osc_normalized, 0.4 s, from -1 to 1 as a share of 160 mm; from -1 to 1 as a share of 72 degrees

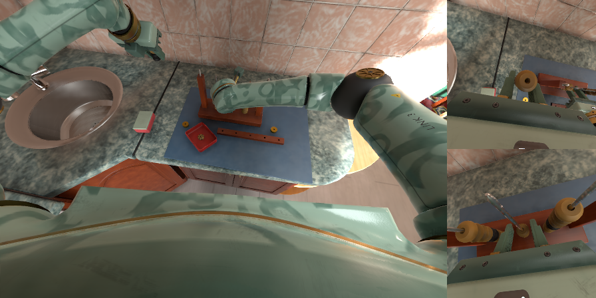R 549 2 95, 66 -8 -75, -12 -99 0, 35. L 565 252 263, 54 -6 -84, -12 -99 -1, 26. Base. Camera 101 5 559, 44 3 -90, 7 -100 0

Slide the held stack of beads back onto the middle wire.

[-0.019, 0.001, 0.012, 0.000, 0.000, 0.000, 0.35, -0.001, -0.024, -0.004, 0.000, 0.000, 0.000, 0.64, 0.000, 0.000, 0.000]
